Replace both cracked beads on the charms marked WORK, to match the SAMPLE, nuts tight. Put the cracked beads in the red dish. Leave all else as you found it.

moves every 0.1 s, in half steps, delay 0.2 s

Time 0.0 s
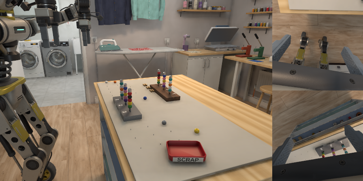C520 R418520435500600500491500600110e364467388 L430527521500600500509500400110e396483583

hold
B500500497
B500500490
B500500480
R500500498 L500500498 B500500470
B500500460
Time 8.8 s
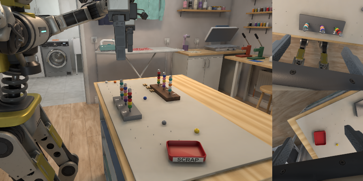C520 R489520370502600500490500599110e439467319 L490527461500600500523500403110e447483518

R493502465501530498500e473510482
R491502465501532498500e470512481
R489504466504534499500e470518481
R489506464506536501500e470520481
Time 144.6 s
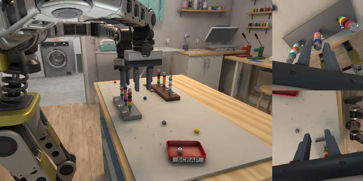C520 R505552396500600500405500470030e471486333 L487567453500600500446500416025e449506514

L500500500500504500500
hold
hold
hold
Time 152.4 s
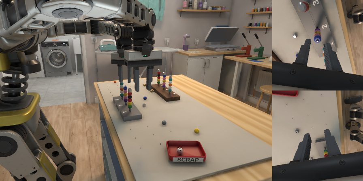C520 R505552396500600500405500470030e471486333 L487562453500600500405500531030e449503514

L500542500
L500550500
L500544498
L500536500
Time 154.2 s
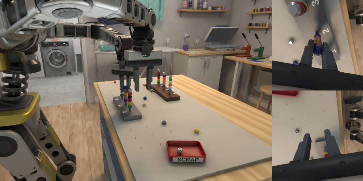C520 R505552396500600500405500470030e471486333 L487573453500600500405500531018e449509513

L500456500
L500464500
L500478500
hold
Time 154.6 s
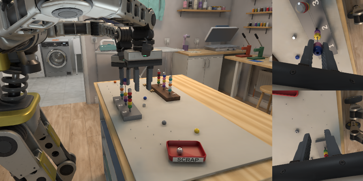C520 R505552396500600500405500470030e471486333 L487564453500600500405500531018e449505514

hold
hold
R493502522500492500500 L499482506
R485504549500484500500 L494464518
R477506574500476500500 L486462545
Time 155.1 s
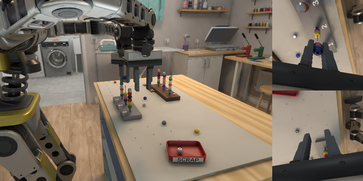C520 R505552396500600500405500470030e471486333 L487562453499600500405500530018e449503514

R472508587500472500500 L477476572
R468510596500470500500 L472486587500500500500e452484574
R469508598500468500500e531486583 L471490592
R468508596500468500500 L471492592
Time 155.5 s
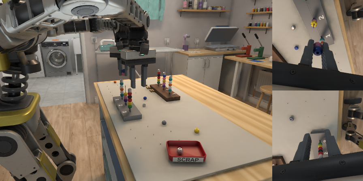C520 R501553410500600500411500455030e477484343 L484556462500600500405500531018e445500522

R469508598502468500500 L471492592
R468510596500468500500 L471494592
R470510596500468500500 L473492589
R471514590502468500500 L474492585
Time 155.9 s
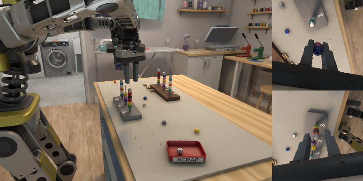C520 R494555431500600500424500435030e483483362 L478554482500600500405500531018e432498537

R476518576502470500500 L476494578
R485524549502476500500 L480496561
R493530522500484500500 L487496540
R499520506 L495498520
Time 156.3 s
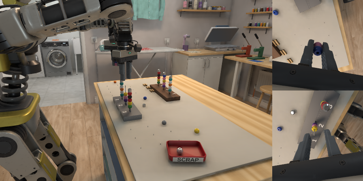C520 R488558450500600500441500419030e485485380 L472552500500600500405500531018e418499548

R500508500
R500500500502500500500
hold
R502502500
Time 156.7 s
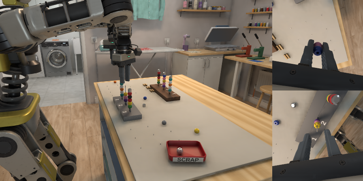C520 R487562453500600500447500415030e486487384 L471552505500600500405500531018e414499550

R502518500
R500536500
R500546500
R500548500
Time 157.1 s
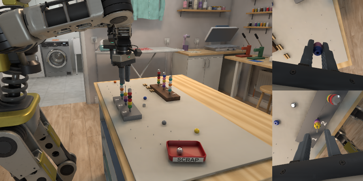C520 R487564453500600500447500415030e486488383 L471552505500600500405500531018e414499550

R500546500
R500540500
R500530500
R500520500
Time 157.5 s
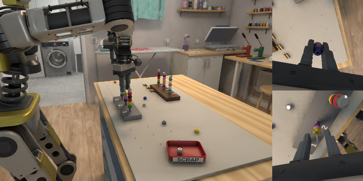C520 R487574453500600500447500415030e487494385 L471552505500600500405500531018e414499550

R500510500
hold
R500500500
R500500500500500500470
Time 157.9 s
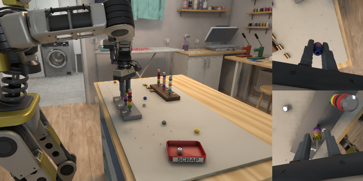C520 R487579453500600500447500415030e487496386 L471552505500600500405500531018e414499550

hold
hold
hold
hold
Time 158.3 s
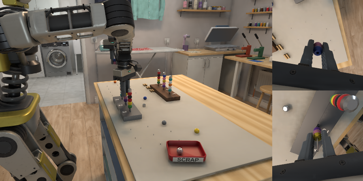C520 R487579453500600500447500415017e487496386 L471552505500600500405500531018e414499550

hold
R500488500
R500476500
R500466500
R500460500
R500454500e495470497
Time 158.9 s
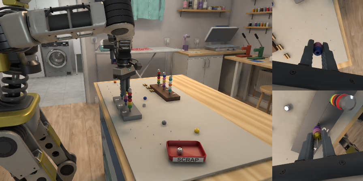C520 R487576453500600500447500415017e487495385 L471552505500600500405500531018e414499550

R500454500
R500458500
R500468500 L500500500
R500482500
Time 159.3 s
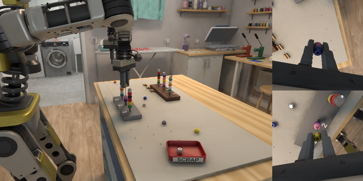C520 R487567453500600500447500415017e486489384 L471552505500600500405500531018e414499550

hold
hold
hold
R503476495500498500500
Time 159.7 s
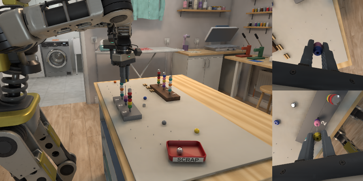C520 R487562453500600500447500415017e486487383 L471552505500600500405500531018e414499550

R509452487500494500500
R525452461500490500500
R543472434500488500500
R554500419500490502500
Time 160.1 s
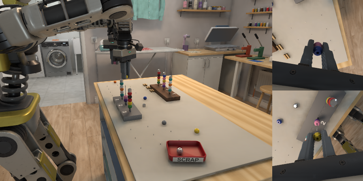C520 R488556451500600500450501414017e485485382 L471552505500600500405500531018e414499550

R557522416498490500500
R557532414498490500500
R557532414500492500500
R559532413500492500500
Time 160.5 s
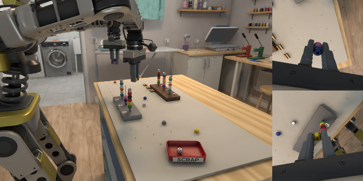C520 R500557434500600500457500410017e485486367 L471552505500600500405500531018e414499550

R557532414500490498500e487516446
R557532414500490498500
R559530413500492500500
R557532414500492500500
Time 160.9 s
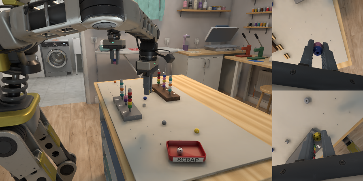C520 R512564415500600500463500407017e483491353 L471552505500600500405500531018e414499550

R557532416500492498500
R557532416500490498500
R557532414498490500500
R557532414498492500500
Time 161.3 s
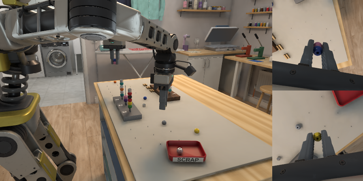C520 R525571397500600500469500405017e480496344 L471552505500600500405500531018e414499550

R557532416500492498500
R556534418500490498500
R550536426500490498500
R534538453
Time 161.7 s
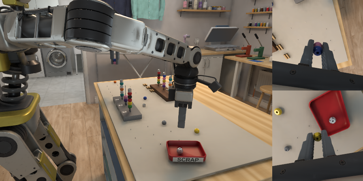C520 R537578378500600500475500403017e479501341 L471552505500600500405500531018e414499550

R515536478500496500500
R505522495
R502508500
hold
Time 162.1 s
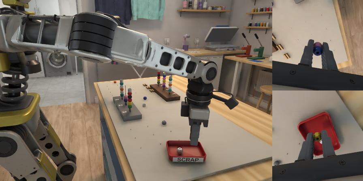C520 R543585369499600500480500402017e480507343 L471552505500600500405500530018e414499550

hold
R500514502
R500528502e502508508
R500532500e502506510
R500528500500498498500e504508507
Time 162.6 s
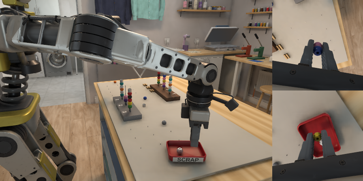C520 R543587369500600500480500402017e480508344 L471552505500600500405500531018e414499550

R498524500e503510505
R500522500500500500510e501512506
Re501508504
R500504500
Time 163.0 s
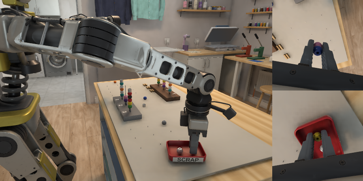C520 R543593370500600500481500402017e481510346 L471552505500600500405500531018e414499550

hold
hold
hold
R500474502500500498503
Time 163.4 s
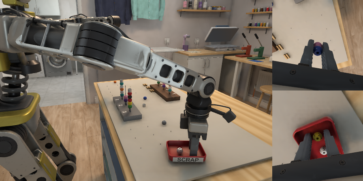C520 R543595369500600500480500402027e481511346 L471552505500600500405500531018e414499550

R501450506
R513444530498496490500
R527454559498494484500
R538468585498492482500
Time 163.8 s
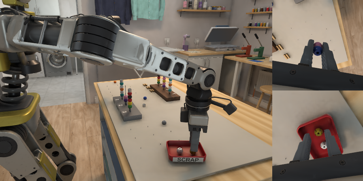C520 R544588370502600500480500402030e481508345 L471552505500600500405500531018e414499550

R542482595497492480500
R542492597497494480500
R540498587498494482500
R527514559498494484500
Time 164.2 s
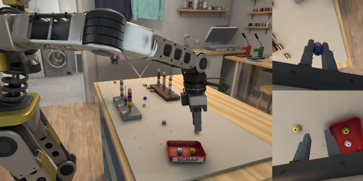C520 R552582389516599498486500401030e484505352 L471552505500600500405500530018e414499550

R513526530497496488500
R506522509499498494500
hold
R500500500
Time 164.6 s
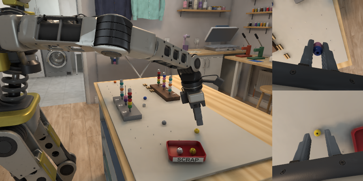C520 R557585400525597497490500401030e487507362 L471552505500600500405500531018e414499550

hold
hold
hold
R500516502
R500532502
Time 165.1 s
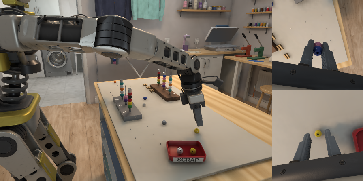C520 R557585400526597497490500401030e487508363 L471552505500600500405500531018e414499550

R500538502
R502536500
R500530502
R500522502
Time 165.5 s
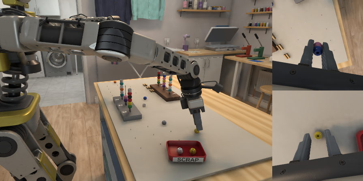C520 R557591400526597497490500401030e487511364 L471552505500600500405500530018e414499550

R500512500
hold
hold
R500502500500500500470 L500500500
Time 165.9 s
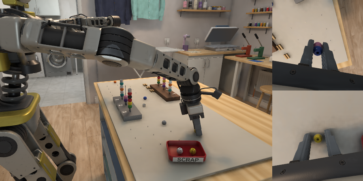C520 R557595400526597497490500401030e487514366 L471552505500600500405500531018e414499550

hold
hold
hold
hold
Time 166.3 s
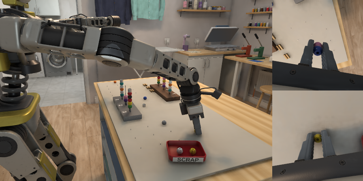C520 R557595400526597497490500401017e487514366 L471552505500600500405500531018e414499550

hold
R500478500
R496452501
R481434513500496500500
R460436530500492500500e496446474 Le500500500
R440448548500490500500e495448479
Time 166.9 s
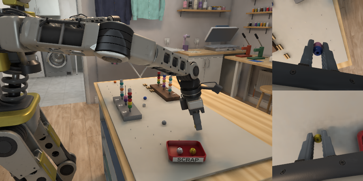C520 R556589400526596497490500400017e487511364 L471552505500600500405500530018e414499550

R424460560500488502500e494456485
R417468564500488502500
R417468564500490502500
R417470566499490502500
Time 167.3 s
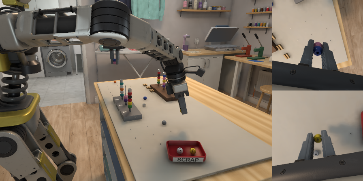C520 R543578411526596500498500400017e486500359 L471552505500600500405500530018e414499550

R417468566499488502500
R415468566500488500500
R417468566500490500500
R417468566500490502500e501470537
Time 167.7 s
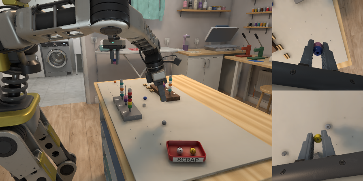C520 R525571425526597501506500400017e486494361 L471552505500600500405500531018e414499550

R417468566500488502500
R417468564500488500500
R417468564500490500500
R421472563500490500500
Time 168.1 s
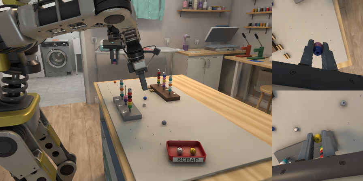C520 R507564439526597504515500401017e486488368 L471552505500600500405500531018e414499550

R426478558500490500500
R447500542500490500500
R472520521500492502500
R492522508
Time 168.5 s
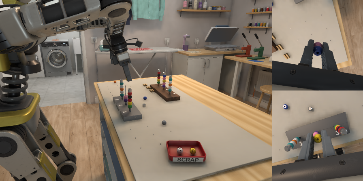C520 R490559452526596505522500402017e485484379 L471552505500600500405500531018e414499550

hold
hold
hold
R500502500
R500506500
